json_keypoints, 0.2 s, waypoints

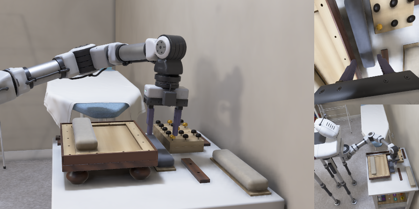R 739 -148 88, -7 0 -100, 100 0 -7, 60. Base. Camera 464 -1185 384, 24 95 -20, 97 -24 2
{"arm": {"points": [747.0, -148.0, 207.9, 698.5, -148.1, 91.0, 778.6, -148.2, 85.4]}, "base": [0.0, 0.0, 0.000]}

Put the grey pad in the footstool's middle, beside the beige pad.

{"arm": {"points": [756.4, -157.3, 184.4, 696.8, -156.8, 72.7, 776.0, -156.8, 59.4]}}
